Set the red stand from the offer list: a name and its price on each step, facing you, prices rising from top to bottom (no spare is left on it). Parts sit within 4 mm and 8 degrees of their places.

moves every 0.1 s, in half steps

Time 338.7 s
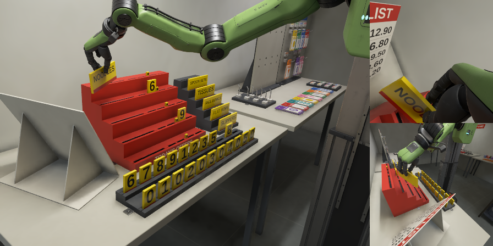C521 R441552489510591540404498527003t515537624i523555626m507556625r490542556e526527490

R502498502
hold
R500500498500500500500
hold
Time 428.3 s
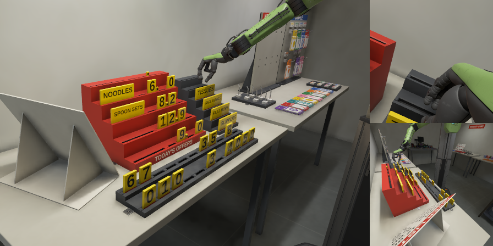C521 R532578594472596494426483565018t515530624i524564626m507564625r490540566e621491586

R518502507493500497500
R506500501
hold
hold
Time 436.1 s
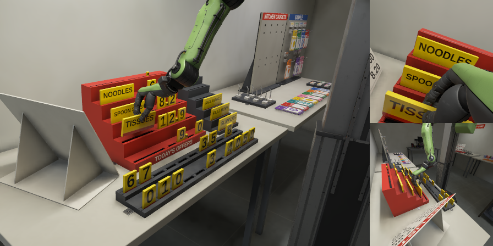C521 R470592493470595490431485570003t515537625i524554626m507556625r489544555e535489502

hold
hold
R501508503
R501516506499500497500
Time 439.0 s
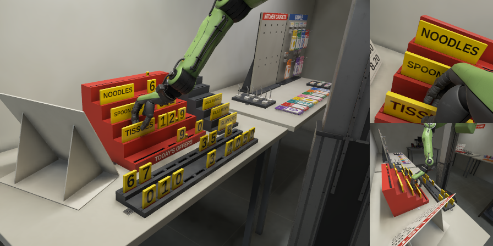C521 R470600494473596489430489571018t515530624i524563625m507563625r490541562e540498500

Rm499500500r500500503
R500496500
R500480500499500502500r500500501
R502466497501498503500
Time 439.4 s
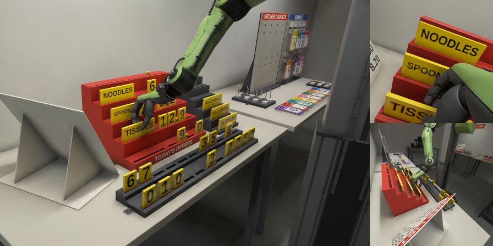C521 R470598494473596489430489571018t515530624i524563625m506563625r490541565e539496501

R507464481505496503500
R518470461508494503500
R532488439508492498500
R541506422509490494500
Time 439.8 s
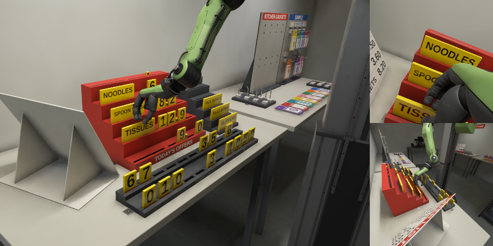C521 R473592486472596492427485567018t515530624i524563625m506563625r490541566e535490501

R546520413508492491500
R547526411509496489500
R549530413508496488500
R546528413507496485500
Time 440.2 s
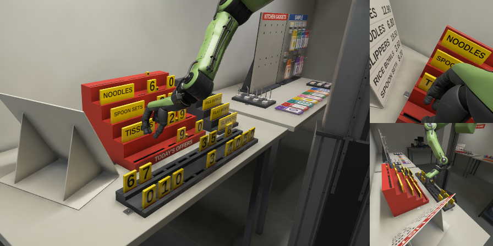C521 R483597468480598497424486563018t515530624i524563625m506563625r490541566e541503498

R546528413506498483500
R546528413507498481500
R545526415508498479500
R541522422506498480500
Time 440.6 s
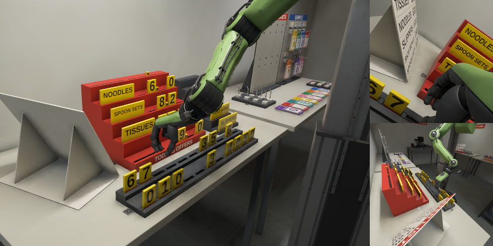C521 R493603450493600503421493561018t515530624i524563625m506563625r490541566e548518489

R533518438504498483500
R524514456504498486500
R512508477
hold
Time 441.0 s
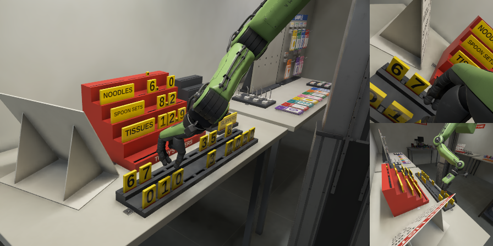C521 R499606440503600506420499560018t515530624i524563625m506563625r490541566e551525481

hold
hold
B504500498
B515500495
R499500497 B527500491
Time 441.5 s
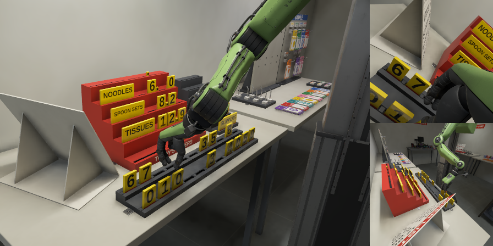C521 R498606440503600505420499560018t515530624i524563625m506563625r490541566e551525479

B531500489
B522500491
hold
hold
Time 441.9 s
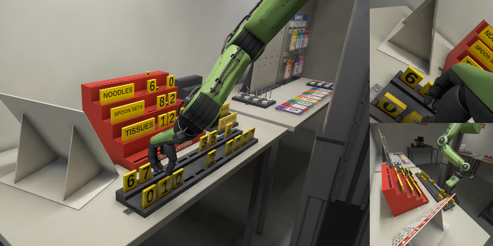C521 R493606432503600506422499562018t515530624i524563625m506563625r490541566e548525472

hold
hold
hold
hold
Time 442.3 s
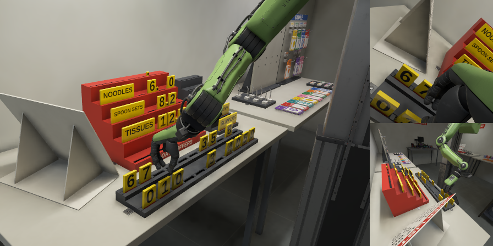C521 R494606434503600505422499562018t515530624i524563625m506563625r490541566e548525473

hold
hold
hold
hold
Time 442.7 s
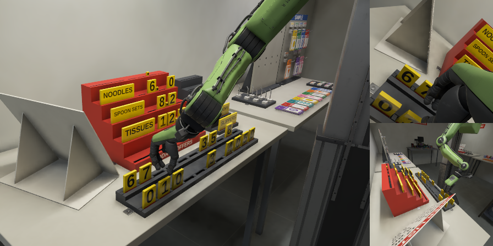C521 R494606434503600505422499562018t515530624i524563625m506563625r490541566e548525473

R500512496499500497500
R502526497499502495500
R503536499499504495500
R502540501496506495500t500504500i500496500m500497500
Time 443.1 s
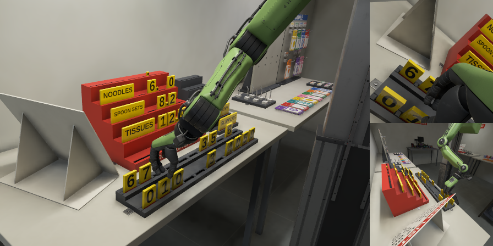C521 R495610433506600505423501563018t515530624i524563625m506563625r490541566e549527470

R501538498t500505500m500496500
R501528498498504496500i500495500m500496500
R500514500t500505500i500495500m500496500
R500504500500502500500t500504500i500495500m500496500
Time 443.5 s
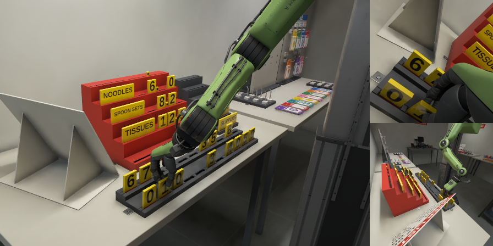C521 R495617433508600503424504565008t515535624i524558625m506559625r490541566e550529466

Rt500504500i500495500m500496500
R500496500t500501500i499499500m501500500
R500482500501498503500t501506498i499498499m500499499
R498468503502494504500t502512496i498496498m500496498r500500497
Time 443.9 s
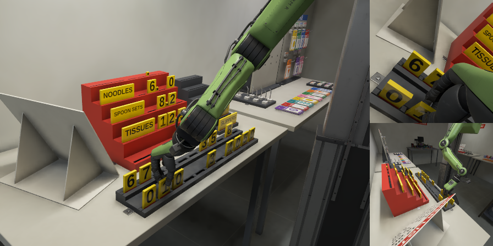C521 R495616433508600503425504566006t515536625i524556626m506557625r490541566e550529467

R493464519502492508500t502515494i498493497m499493497
R489468542501492510500r500500497
R496476568501494510500i499492497r500500497
R507482589503496511500t501513496
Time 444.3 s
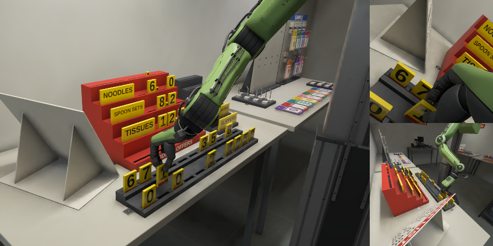C521 R493609442501600504421498561003t515538624i523556625m506557625r490541562e548522477

R512488601502498508500r500500497
R512492603503498507500r500501497
R511496602
R511500602503500502500m500493497r500501497
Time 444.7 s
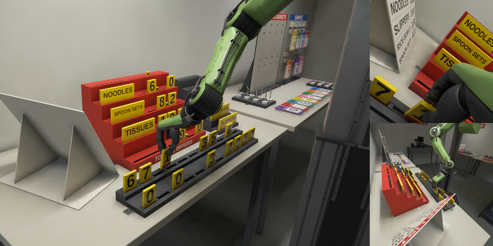C521 R495607463496600506420493560003t515538624i524556625m506557625r490541559e547510491

R510500604
R510498604
R510498604501502498500r500501499
R510496604503504499500
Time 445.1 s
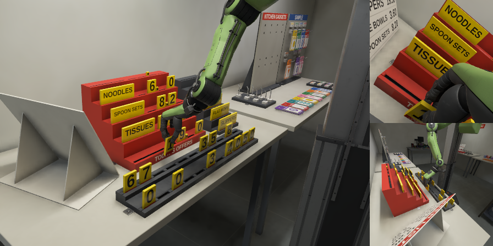C521 R497607485496600507421492560003t515538624i524556625m506557625r490542557e546500498

R510494600501504498500
R509494590501504498500
R508494572
R507496551501502498500
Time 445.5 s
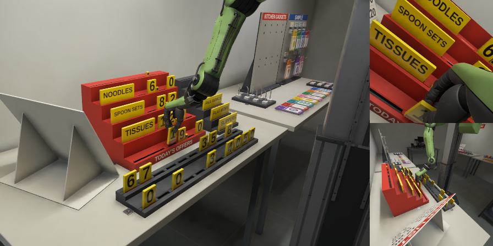C521 R498606503497600508422493562003t515538624i524556625m506557625r490543556e546493502

R503498525
R502498508
hold
hold
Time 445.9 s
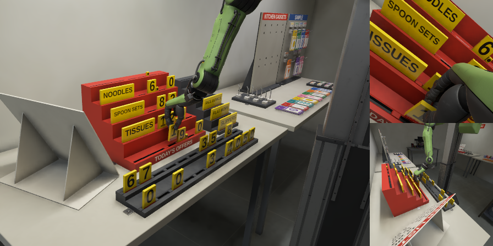C521 R499605508498600508423493563003t515538624i524556625m506557625r490543556e546492503

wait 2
R501500498
R501502498
hold
R501500498
hold
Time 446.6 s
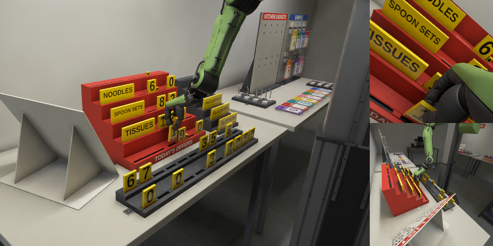C521 R499605507498600508423493563003t515538624i524556625m506557625r490543556e547492503

hold
R501506498502504501500
R504514498503506502500
R504518498
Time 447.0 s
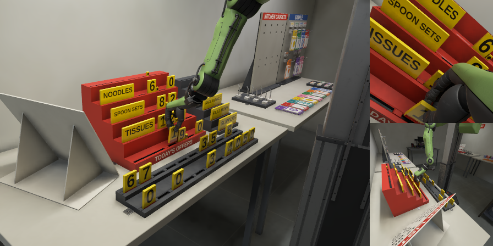C521 R500607507498600510424492565003t515538624i524556625m506557625r490543556e548495502

R500518500503502499500
R499516502
R500514500498500499500
R498516499498500499500
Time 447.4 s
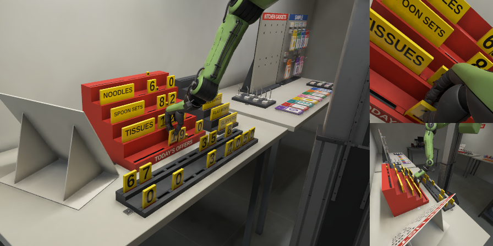C521 R499610507498599510425492565003t515538624i524556625m506557625r490543556e550499501

R498518499
R500512500
R500504500500500500500
hold
hold
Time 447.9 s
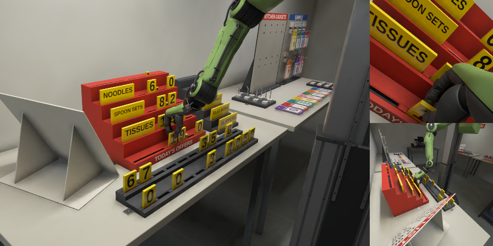C521 R499613507499600510425493565003t515538624i524556625m506557625r490543556e551502500

Rt501507498i499497499m500496498
R500500500t500499500i500499500m500499500
Rt500498500i500502500m500502500
Rt500497500i500503500m500503500
Rt500497500i500504500m500504500
